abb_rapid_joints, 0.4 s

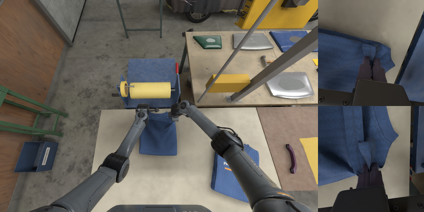R joints 36 10 -59 44 -48 -43 0, 484 -112 39, 5 0 -100, 100 1 5, 4. L joints 17 -10 -13 51 16 -65 91, 490 101 39, 6 1 -100, 100 1 6, 7. Torso joints 693. Base. Head 0 69. Camera 216 0 980, 36 0 -93, 0 -100 0
T_ROB_R: MoveAbsJ [36.2,9.6,-59.3,44.0,-48.3,-43.2,0.0], vmax, fine, tool0;
T_ROB_R: g_MoveTo 4.1;
T_ROB_L: MoveAbsJ [16.7,-9.9,-13.5,50.5,16.1,-65.2,91.4], vmax, fine, tool0;
T_ROB_L: g_MoveTo 7.4;
Set_torso [692.5];
Set_base [0.0,0.0,0.0];
Set_head [0.0,68.8];

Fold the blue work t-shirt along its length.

T_ROB_R: MoveAbsJ [36.6,8.8,-59.5,42.0,-47.6,-42.5,-1.0], vmax, fine, tool0;
T_ROB_R: g_MoveTo 0.0;
T_ROB_L: MoveAbsJ [17.3,-10.2,-12.5,49.3,15.4,-64.6,91.3], vmax, fine, tool0;
T_ROB_L: g_MoveTo 6.5;
Set_base [0.2,0.0,0.0];
